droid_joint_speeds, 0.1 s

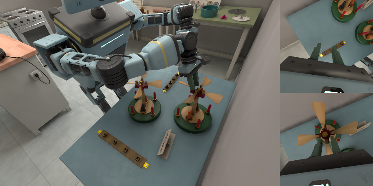R joints 118 1 -87 68 -108 89 75, 606 37 235, 35 -5 -93, -13 -99 0, 28. L joints 72 69 -32 124 -95 88 6, 455 312 242, 32 -27 -91, -65 -76 0, 36. Torso joints 429. Base. Camera 740 -487 700, -48 53 -70, 80 59 -10

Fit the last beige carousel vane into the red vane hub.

[0.15, 0.01, 0.09, 0.06, 0.11, 0.15, 0.01, 0.67, 0.00, 0.00, 0.00, 0.00, 0.00, 0.00, 0.00, 0.67, 0.000, 0.000, 0.000, 0.00]
